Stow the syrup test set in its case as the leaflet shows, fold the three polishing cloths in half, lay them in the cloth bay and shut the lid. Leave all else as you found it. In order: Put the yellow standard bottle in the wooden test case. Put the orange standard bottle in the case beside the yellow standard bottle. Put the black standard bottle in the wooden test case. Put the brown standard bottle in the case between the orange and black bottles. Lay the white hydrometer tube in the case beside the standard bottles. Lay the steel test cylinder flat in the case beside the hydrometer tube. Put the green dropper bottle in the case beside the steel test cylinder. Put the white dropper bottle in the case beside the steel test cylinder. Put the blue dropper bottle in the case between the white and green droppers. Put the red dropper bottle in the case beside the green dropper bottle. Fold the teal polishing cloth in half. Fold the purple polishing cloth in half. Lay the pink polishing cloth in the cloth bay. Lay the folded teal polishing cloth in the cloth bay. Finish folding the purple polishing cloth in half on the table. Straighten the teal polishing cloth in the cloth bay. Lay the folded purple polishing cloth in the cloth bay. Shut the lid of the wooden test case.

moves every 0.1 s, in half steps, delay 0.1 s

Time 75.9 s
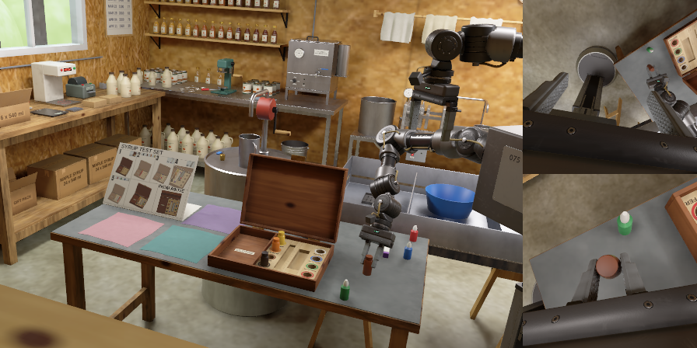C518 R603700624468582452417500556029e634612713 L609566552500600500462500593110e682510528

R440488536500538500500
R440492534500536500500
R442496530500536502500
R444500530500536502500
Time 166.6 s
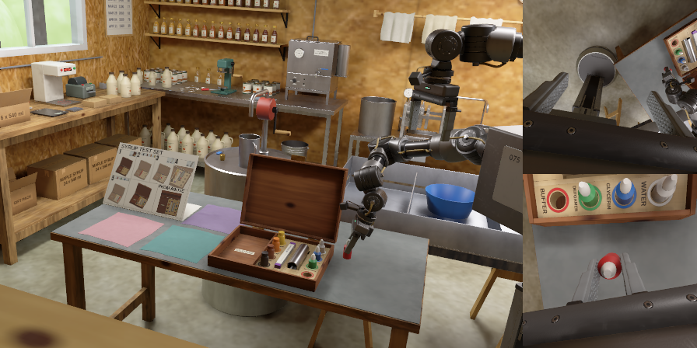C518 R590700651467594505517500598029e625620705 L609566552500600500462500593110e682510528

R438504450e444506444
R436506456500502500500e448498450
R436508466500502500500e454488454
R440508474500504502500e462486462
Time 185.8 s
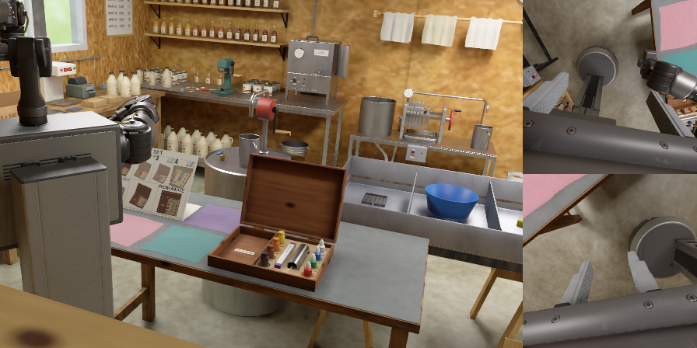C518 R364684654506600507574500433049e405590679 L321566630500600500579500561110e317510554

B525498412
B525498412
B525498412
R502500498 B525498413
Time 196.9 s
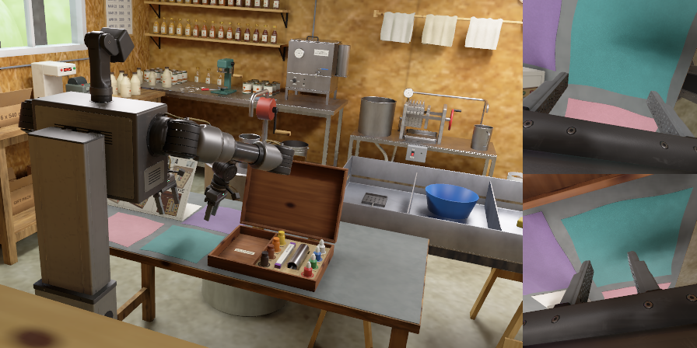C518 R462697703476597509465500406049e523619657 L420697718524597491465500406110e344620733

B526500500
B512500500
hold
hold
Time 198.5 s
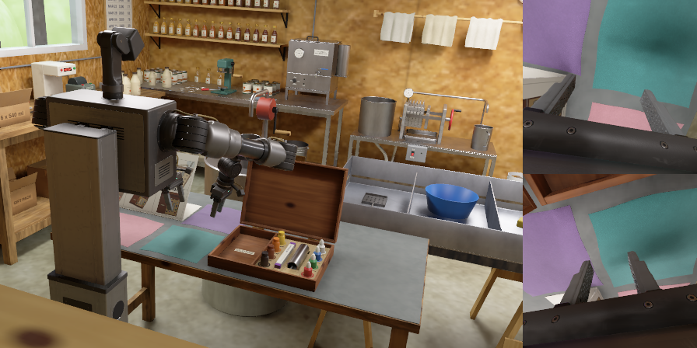C518 R465700714478597508465500406049e525620669 L423700729522597491465500406085e349621744

R500542500497500493497 L500542500504500509500
R500544500497500493500 L500544500503500507485
R500544500499500492497 L500544500503500507500
R499542498498500490500 L498544501505500507487
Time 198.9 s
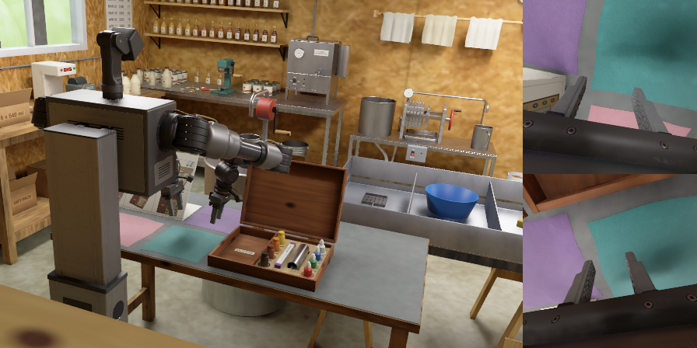C518 R465708714482598506465500406044e522625671 L423708729517598493465500406056e353625741

R497540499496500491497 L499542498505500507500
R499540498497500493500 L497538499503500507494
R500534500498500494500 L500532500502498506500
R502530499 L500530500502498506500
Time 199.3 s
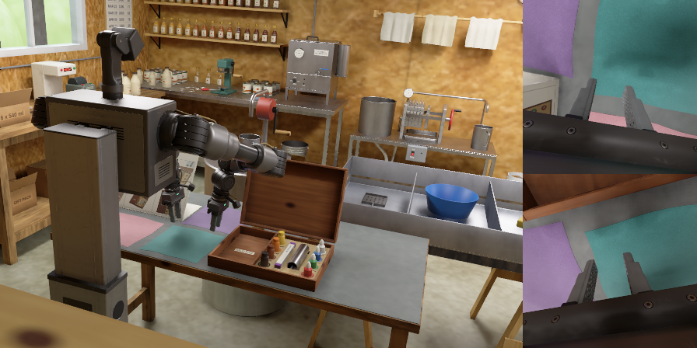C518 R465715713488599504465500406038e517629674 L423716729513599495465500406038e358629739

R500522500499500496500 L500524500
R499518498 L500518500
R498514501 L498514501
R500514500 L500514500
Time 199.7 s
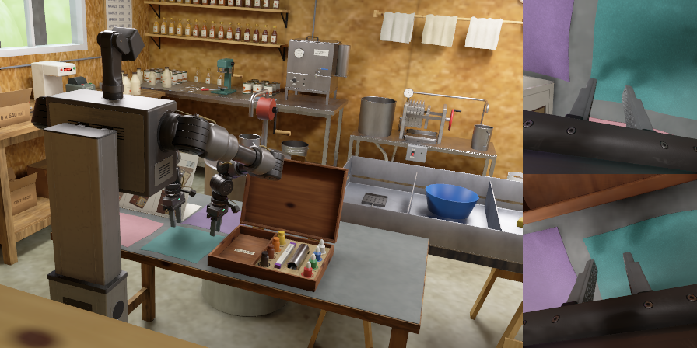C518 R465721713490599503466500406038e515631674 L423722729510599496466500406037e360631737

R500514500 L500514500
R500514500 L500514500
R500512500 L500512500
R500508500 L500508500
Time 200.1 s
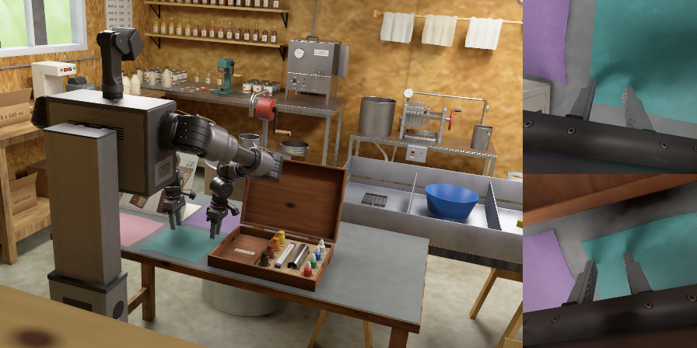C518 R465724713490599503465500406038e514633674 L423724729510599496466500406037e360633736

R500506500 L500506500
R498504501
L500502500
R500500500502500499497 L500500500500500500497
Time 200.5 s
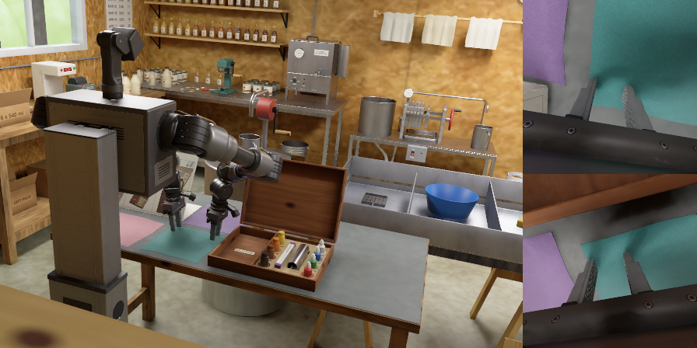C518 R465726714490599503465500406038e514634674 L423726729510599496466500406037e360633735

hold
hold
L500500500500500500509
hold
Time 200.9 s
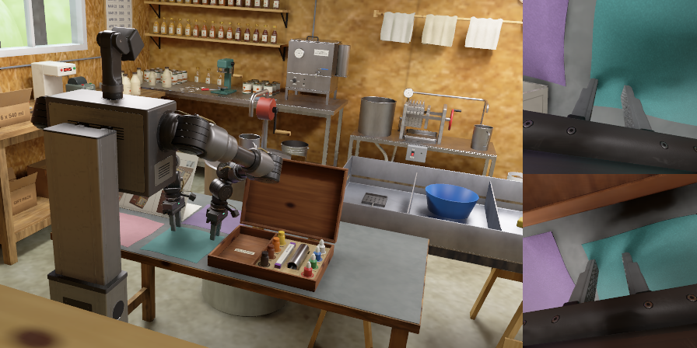C518 R465726714491599504465501406035e514634674 L423726729510599496466500406034e360633735

hold
R500500500500500500496 L500500500500500500494
hold
hold
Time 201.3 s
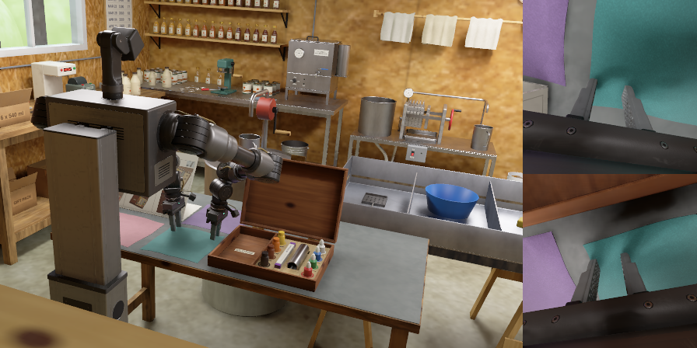C518 R465726714491599504465501406031e514634674 L423726729510599496466500406033e360633735

hold
R500500500500500500494 L500500500500500500495
hold
hold
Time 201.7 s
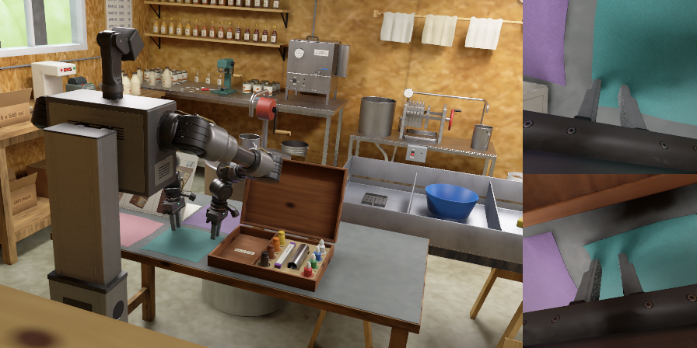C518 R465726714491599504465501406025e514634674 L423726729510599496466500406026e360633735

hold
R500500500500500500496 L499500498500500500495
hold
hold
hold
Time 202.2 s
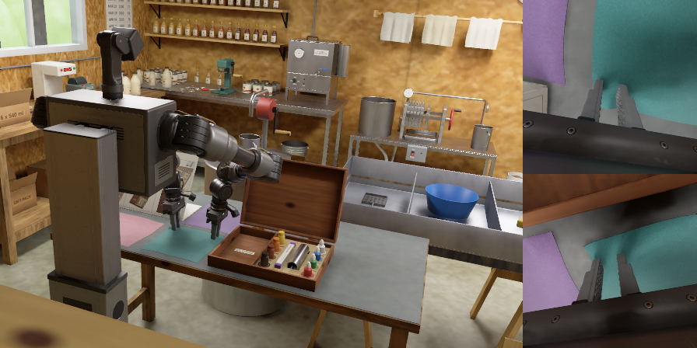C518 R465726714491599504465500406021e514634674 L423726729510599496466500406021e360633735

R500500500500500500494 L500502500500500500495
hold
hold
hold
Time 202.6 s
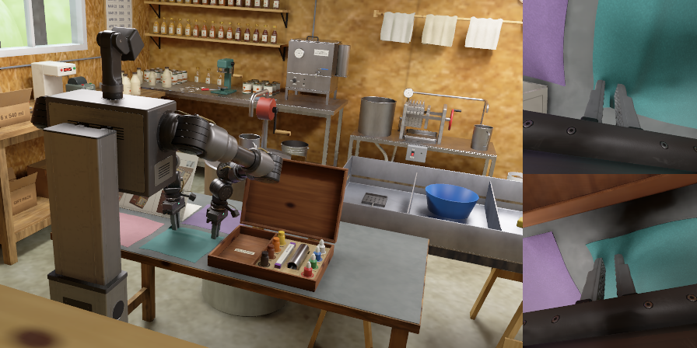C518 R465726714491599504465501406015e514634674 L423726729510599496466500406016e360633735

R500500500500500500495 L500500500500500500495
hold
hold
hold
R499500498500500500496 L500500500500500500496
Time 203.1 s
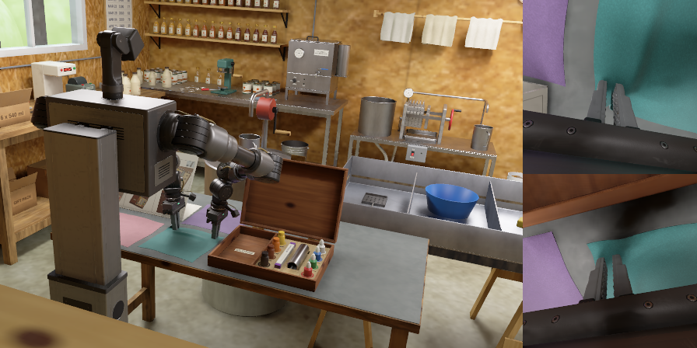C518 R465726714491599504465501406010e514634674 L423726729510599496466500406011e360633735

hold
R500502500500500500497 L500502500500500500497
hold
R498500501
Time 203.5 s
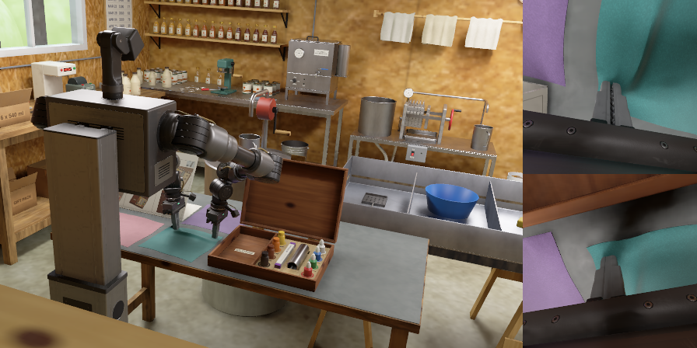C518 R465726713491599504465501406000e514634673 L423726729510599496466500406003e360633735

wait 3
R500500500
hold
hold
R499498498500500500510
R499494498500500500513
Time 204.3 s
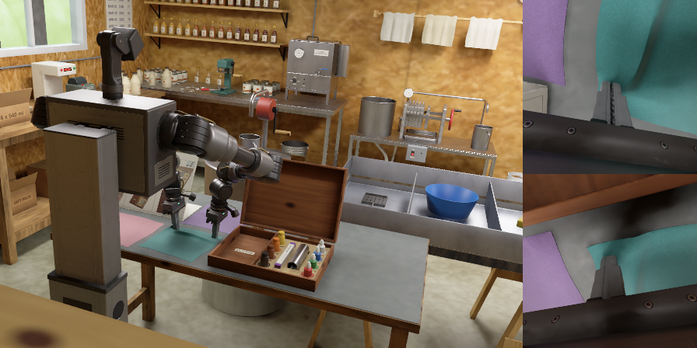C518 R465726713491599504465501406000e514634674 L423726729510599496466500406003e360634735

R497490497
R494488496500500500516
R493490494
R495494493498500501510
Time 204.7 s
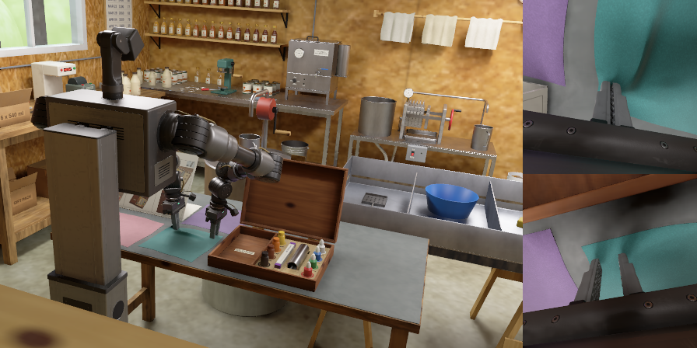C518 R464724713491599504465501406025e514633674 L423726729510599496466500406003e360634735

R497496493
R496498495500500500509
R496500495
hold
